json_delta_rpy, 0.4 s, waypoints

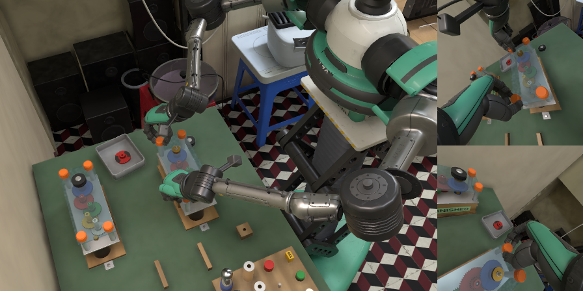R 491 -167 142, 1 0 -100, 59 -81 0, 14, tips 15 32 124, 24 63 125, 5 60 124, -10 43 56, -22 42 51. L 502 44 141, 2 0 -100, -32 95 -1, 11, tips 33 -36 122, 17 -70 127, 5 -54 122, -10 -43 56, -22 -42 51. Base. Camera 664 627 1085, -26 -58 -77, -91 41 0

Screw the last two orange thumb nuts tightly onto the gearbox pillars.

{"right": {"position": {"x": -0.4, "y": 1.4, "z": -0.4}, "rotation": {"roll": 0.1, "pitch": -0.1, "yaw": 1.6}, "grip": 0.19, "thumb": {"thumb_x": -0.1, "thumb_y": -1.6, "thumb_z": 0.0}, "index": {"index_x": -0.8, "index_y": 2.1, "index_z": 0.0}, "middle": {"middle_x": -0.1, "middle_y": 2.1, "middle_z": 0.2}, "ring": {"ring_x": 0.0, "ring_y": -0.1, "ring_z": 0.2}, "little": {"little_x": 0.6, "little_y": -0.7, "little_z": 0.5}}, "left": {"position": {"x": -11.6, "y": -5.1, "z": -0.3}, "rotation": {"roll": -0.1, "pitch": 1.7, "yaw": -2.0}, "grip": 0.00, "thumb": {"thumb_x": -15.1, "thumb_y": -13.5, "thumb_z": -4.5}, "index": {"index_x": 5.0, "index_y": 19.0, "index_z": -5.0}, "middle": {"middle_x": 0.5, "middle_y": 0.5, "middle_z": 0.5}, "ring": {"ring_x": -0.3, "ring_y": 0.1, "ring_z": -0.4}, "little": {"little_x": 0.5, "little_y": 0.1, "little_z": 0.2}}}
